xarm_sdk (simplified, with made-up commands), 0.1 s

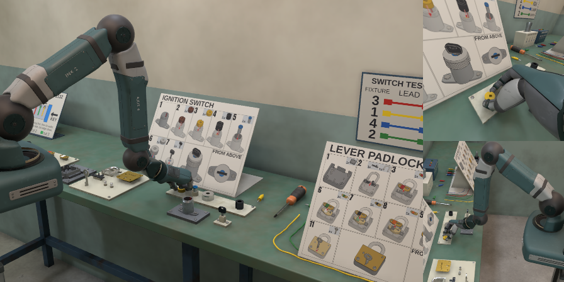R 565 -16 23, 44 44 -79, 70 -71 0, 11, tips 16 28 125, 15 65 126, 7 43 74. Camera -310 -1100 650, 65 69 -32, 73 -68 -1
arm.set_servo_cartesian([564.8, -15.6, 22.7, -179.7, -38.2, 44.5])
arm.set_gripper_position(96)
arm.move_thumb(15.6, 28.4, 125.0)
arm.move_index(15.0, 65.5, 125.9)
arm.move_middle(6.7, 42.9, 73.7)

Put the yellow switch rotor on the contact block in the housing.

arm.set_servo_cartesian([564.8, -15.6, 22.5, -179.7, -38.2, 44.6])
arm.set_gripper_position(0)
arm.move_thumb(15.6, 32.4, 124.0)
arm.move_index(16.0, 61.5, 124.9)
arm.move_middle(6.6, 43.2, 73.5)
